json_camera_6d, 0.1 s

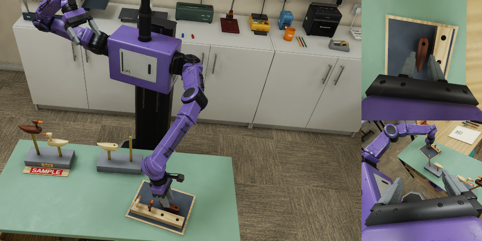R -396 -352 1419, 53 85 2, -70 45 -56, 94. L -53 332 1377, 24 79 57, -34 62 -71, 32. Base. Camera 2015, 9 -73 -67
{"right": {"position": [-0.396, -0.352, 1.419], "rotation": [0.483, -0.277, -0.831, -0.700, 0.448, -0.556], "gripper": 0.094}, "left": {"position": [-0.053, 0.332, 1.377], "rotation": [0.911, 0.025, -0.412, -0.339, 0.616, -0.711], "gripper": 0.032}, "base": [0.000, 0.000, 0.000]}

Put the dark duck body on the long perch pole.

{"right": {"position": [-0.396, -0.352, 1.419], "rotation": [0.482, -0.276, -0.831, -0.700, 0.448, -0.556], "gripper": 0.094}, "left": {"position": [-0.053, 0.334, 1.379], "rotation": [0.911, 0.025, -0.412, -0.339, 0.616, -0.711], "gripper": 0.032}, "base": [0.000, 0.000, 0.000]}
